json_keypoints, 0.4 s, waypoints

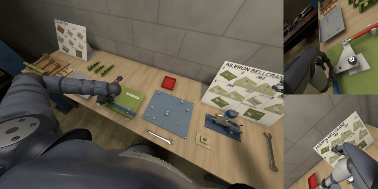R 461 -384 359, 58 69 -43, 63 -72 -29, 96, tips 15 -12 123, 21 106 124, 4 106 125, -13 107 122, -28 104 102. L 368 339 43, 0 0 -100, 0 -100 0, 2, tips 17 -34 106, 19 -57 108, 6 -43 68, -10 -40 61, -21 -40 55. Base. Head 17 56. Camera 118 21 613, 54 16 -83, 29 -96 0
{"right": {"points": [391.5, -466.6, 410.5, 424.7, -342.3, 375.8, 498.1, -425.5, 341.8], "thumb": [14.9, -12.0, 123.1], "index": [21.1, 105.6, 124.2], "middle": [3.9, 106.3, 125.3], "ring": [-12.5, 106.7, 121.6], "little": [-28.1, 104.4, 102.2]}, "left": {"points": [367.1, 339.3, 163.1, 367.5, 328.1, 43.2, 367.5, 349.8, 43.1], "thumb": [17.1, -33.6, 106.3], "index": [19.3, -57.2, 107.8], "middle": [6.3, -43.5, 67.9], "ring": [-9.8, -39.8, 60.8], "little": [-21.1, -39.8, 54.6]}, "base": [0.0, 0.0, 0.000], "head": [0.293, 0.972]}

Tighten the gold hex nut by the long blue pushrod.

{"right": {"points": [391.8, -466.6, 410.5, 425.0, -342.3, 375.7, 498.3, -425.4, 341.7]}, "left": {"points": [368.4, 340.7, 162.0, 363.9, 331.3, 42.1, 373.2, 349.0, 42.0], "thumb": [20.3, -53.6, 94.4], "index": [22.4, -38.3, 94.9], "middle": [6.3, -43.5, 63.9], "ring": [-9.8, -40.8, 57.8], "little": [-21.2, -40.9, 51.9]}, "base": [0.2, 0.0, 0.000]}
